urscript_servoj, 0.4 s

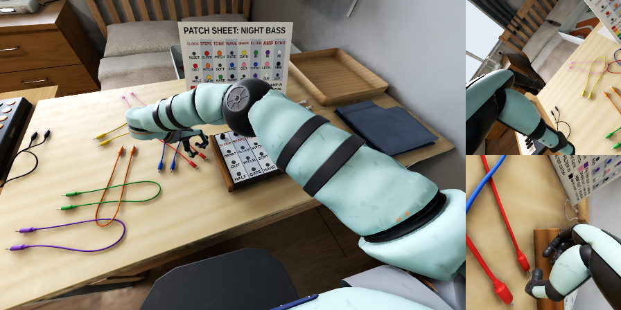R joints 108 2 -114 51 -125 125 -115, 505 -18 831, -40 -30 -87, 60 -80 0, 12, tips 15 22 90, 14 57 92, 6 36 62. L joints 28 138 8 101 152 -82 46, 423 344 1250, 0 0 -100, -100 0 0, 81, tips 13 10 103, 18 -89 104, 3 -90 105. Torso joints 200. Base. Head -14 46. Camera 162 -18 1308, 54 -17 -83, -24 -97 5
servoj([1.8825, 0.0269, -1.9952, 0.8887, -2.1847, 2.1811, -2.0133]) # right
rq_move(216) # right
set_thumb([0.015, 0.022, 0.090]) # right
set_index([0.014, 0.057, 0.092]) # right
set_middle([0.006, 0.036, 0.062]) # right
servoj([0.4956, 2.4080, 0.1424, 1.7566, 2.6586, -1.4345, 0.8105]) # left
rq_move(0) # left
set_thumb([0.013, 0.010, 0.103]) # left
set_index([0.018, -0.089, 0.104]) # left
set_middle([0.003, -0.090, 0.105]) # left
set_torso([0.200])
set_base([0.000, 0.000, 0.0000])
set_head([-0.2481, 0.7989])

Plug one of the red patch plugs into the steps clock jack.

servoj([1.8771, 0.0187, -1.9987, 0.8710, -2.1786, 2.1918, -2.0110]) # right
set_index([0.014, 0.057, 0.091]) # right
